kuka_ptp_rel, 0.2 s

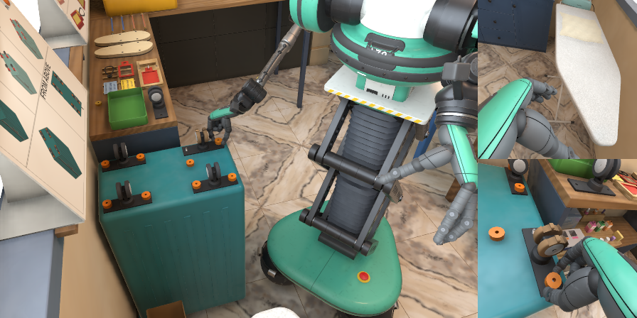R joints -55 24 15 125 -16 -56 106, 197 -438 732, 25 5 -97, 20 -98 1, 14, tips 17 25 125, 15 63 125, 7 44 68, -9 40 60, -21 40 54. L joints 70 66 -57 135 -136 96 -34, 483 210 1109, 59 -40 -70, -36 -91 21, 96, tips 15 12 123, 21 -106 124, 4 -106 125, -13 -107 122, -28 -104 102. Torso joints 300. Base. Camera 944 232 1568, -58 -45 -68, -60 80 -2

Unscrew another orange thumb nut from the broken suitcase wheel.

R: PTP_REL {A1 12.51, A2 -8.14, A3 -2.04, A4 -2.39, A5 -4.34, A6 -20.51, A7 9.83}
R: GRIP(15.2)
R: SET_thumb({thumb_x 0.2, thumb_y -1.0, thumb_z 0.1})
R: SET_index({index_x -0.1, index_y 1.9, index_z 0.0})
L: PTP_REL {A1 0.14, A2 -0.59, A3 -0.19, A4 -0.30, A5 -0.21, A6 0.35, A7 -0.03}
